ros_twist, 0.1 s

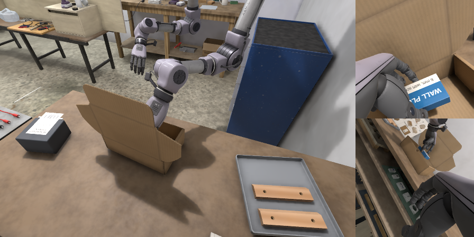R 400 -166 61, 29 15 -94, 39 88 26, 41, tips 15 19 125, 23 75 126, 5 75 125, -13 75 122, -34 75 109. L 586 289 97, 17 -20 -96, -84 -53 -3, 30, tips 14 -16 124, 23 -76 126, 5 -45 63, -12 -43 55, -28 -40 51. Base. Camera 715 713 561, -39 -61 -69, -85 53 1

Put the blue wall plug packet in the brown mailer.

right_twist: {linear: {x: 0.000, y: 0.000, z: 0.000}, angular: {x: 0.00, y: 0.00, z: 0.00}}
right_gripper: {position: 0.041}
right_thumb: {thumb_x: 0.000, thumb_y: 0.000, thumb_z: 0.000}
right_index: {index_x: 0.000, index_y: 0.000, index_z: 0.000}
right_middle: {middle_x: 0.000, middle_y: 0.000, middle_z: 0.000}
right_ring: {ring_x: 0.000, ring_y: 0.000, ring_z: 0.000}
right_little: {little_x: 0.000, little_y: 0.000, little_z: 0.000}
left_twist: {linear: {x: -0.004, y: 0.006, z: -0.099}, angular: {x: 0.00, y: 0.00, z: 0.00}}
left_gripper: {position: 0.015}
left_thumb: {thumb_x: 0.000, thumb_y: 0.000, thumb_z: 0.000}
left_index: {index_x: 0.000, index_y: 0.000, index_z: 0.000}
left_middle: {middle_x: 0.000, middle_y: 0.000, middle_z: 0.000}
left_ring: {ring_x: 0.000, ring_y: 0.000, ring_z: 0.000}
left_little: {little_x: 0.000, little_y: 0.000, little_z: 0.000}
cmd_vel: {linear: {x: 0.000, y: 0.000}, angular: {z: 0.00}}
